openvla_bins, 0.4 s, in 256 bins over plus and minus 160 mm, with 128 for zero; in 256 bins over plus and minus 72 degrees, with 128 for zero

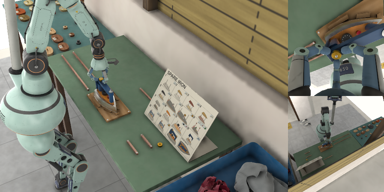R -235 -87 1885, 0 78 63, -47 56 -68, 32, tips 0 -24 132, 22 10 132, -20 14 133. Base. Camera 1246, 0 -78 -63

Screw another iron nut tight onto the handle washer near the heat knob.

128 127 127 128 114 116 53 128 130 127 126 129 127 130 127 127 128 128 128
